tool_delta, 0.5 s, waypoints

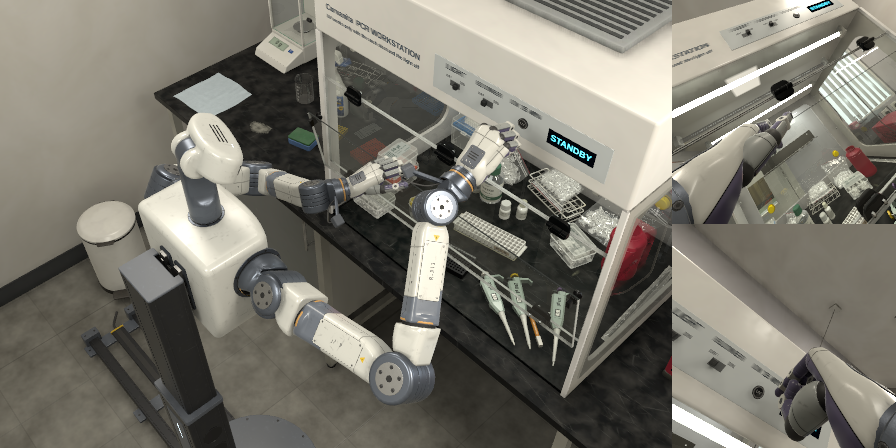R 299 926 1126, 72 31 62, 23 -95 21, 0, tips 21 44 80, 18 48 125, 6 43 74, -10 40 66, -22 38 59. L 109 1293 1372, 78 58 22, -56 81 -16, 0, tips 65 -96 80, 23 -82 106, 4 -84 111, -13 -78 106, -31 -68 91. Camera 2587, -3 72 70, 100 4 0

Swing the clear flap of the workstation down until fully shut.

R501500500t500500500i500500500m500500500r500500500l500500500 L530562466498500501500i501504498m500500500r500500500l500500500
